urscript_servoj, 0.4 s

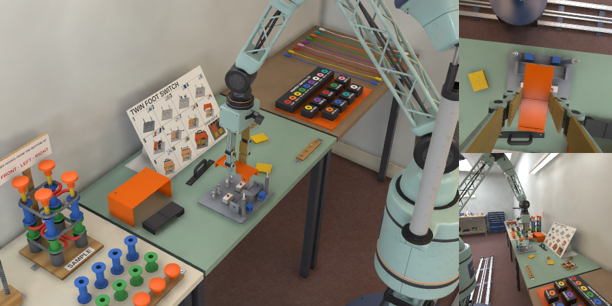R joints -18 32 123 3 25 -163, 627 197 147, 1 2 -100, 3 100 2, 57. Torso joints 154. Base. Camera -326 1623 1443, 46 -66 -59, -82 -57 1
servoj([-0.3086, 0.5559, 2.1404, 0.0442, 0.4318, -2.8431])
rq_move(173)
set_torso([0.154])
set_base([0.000, 0.000, 0.0000])

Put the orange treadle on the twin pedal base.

servoj([-0.2767, 0.6177, 2.1693, 0.0020, 0.3450, -2.8560])
rq_move(187)
